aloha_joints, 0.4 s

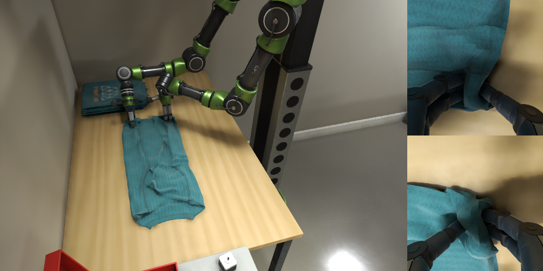R joints -1 23 68 43 -89 91, 607 -128 838, 1 5 -100, 0 -100 -5, 20, tips 0 -18 145, 12 16 147, -12 21 146. L joints -40 11 86 29 -73 127, 431 -129 839, 0 5 -100, 0 -100 -5, 19, tips 0 14 146, 12 -22 147, -12 -21 147. Torso joints 679. Base. Camera 590 1080 1716, -22 -74 -64, -96 28 1
[-0.695, 0.198, 1.496, 0.502, -1.280, 2.224, 0.15, 0.000, 0.014, 0.146, 0.012, -0.022, 0.147, -0.012, -0.021, 0.147, -0.021, 0.401, 1.183, 0.748, -1.558, 1.583, 0.16, 0.000, -0.018, 0.145, 0.012, 0.016, 0.147, -0.012, 0.021, 0.146, 0.679, 0.000, 0.000, 0.000]

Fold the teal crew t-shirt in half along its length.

[-0.691, 0.198, 1.487, 0.511, -1.273, 2.216, 0.00, 0.000, 0.005, 0.146, 0.012, -0.015, 0.147, -0.012, -0.015, 0.147, -0.029, 0.403, 1.173, 0.744, -1.549, 1.586, 0.04, 0.000, -0.012, 0.145, 0.012, 0.008, 0.147, -0.012, 0.013, 0.147, 0.679, 0.000, 0.000, 0.000]
